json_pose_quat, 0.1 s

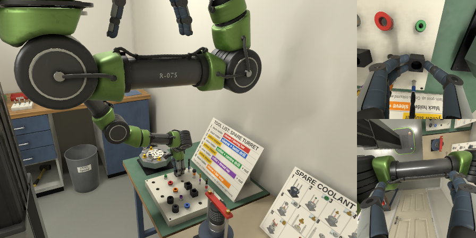R 258 -223 1616, 0 0 -100, 100 0 0, 126, tips 0 -75 146, 12 74 147, -12 74 147. L 566 299 863, 0 0 -100, -1 100 0, 28, tips 0 23 146, 12 -22 147, -12 -22 147. Base. Camera 85 -691 1639, 41 82 -39, 90 -44 0
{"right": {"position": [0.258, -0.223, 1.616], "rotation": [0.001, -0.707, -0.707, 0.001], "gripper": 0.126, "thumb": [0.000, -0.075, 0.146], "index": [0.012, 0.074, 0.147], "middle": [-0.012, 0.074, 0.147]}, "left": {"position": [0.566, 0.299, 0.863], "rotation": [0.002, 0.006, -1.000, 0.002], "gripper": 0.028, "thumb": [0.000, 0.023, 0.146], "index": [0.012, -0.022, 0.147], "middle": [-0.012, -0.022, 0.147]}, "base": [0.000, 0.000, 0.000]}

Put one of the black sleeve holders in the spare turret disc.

{"right": {"rotation": [0.000, -0.707, -0.707, 0.000]}, "left": {"position": [0.566, 0.299, 0.862], "gripper": 0.010, "thumb": [0.000, 0.011, 0.142], "index": [0.012, -0.014, 0.144], "middle": [-0.012, -0.013, 0.144]}}
